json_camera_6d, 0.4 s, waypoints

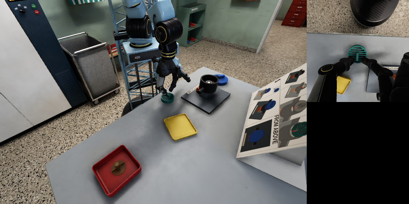R 74 -63 721, 6 74 67, 75 -48 46, 20, tips 0 -22 176, 30 125 157, 0 21 178, -30 124 157. Camera 505, -6 -74 -67
{"arm": {"position": [0.074, -0.063, 0.721], "rotation": [-0.656, -0.476, 0.586, 0.752, -0.476, 0.455], "gripper": 0.020, "thumb": [0.000, -0.022, 0.176], "index": [0.030, 0.125, 0.157], "middle": [0.000, 0.021, 0.178], "ring": [-0.030, 0.124, 0.157]}}

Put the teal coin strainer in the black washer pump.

{"arm": {"position": [0.076, -0.047, 0.736], "rotation": [-0.663, -0.471, 0.582, 0.746, -0.480, 0.462], "gripper": 0.020, "thumb": [0.000, -0.022, 0.176], "index": [0.030, 0.124, 0.157], "middle": [0.000, 0.020, 0.178], "ring": [-0.030, 0.125, 0.157]}}
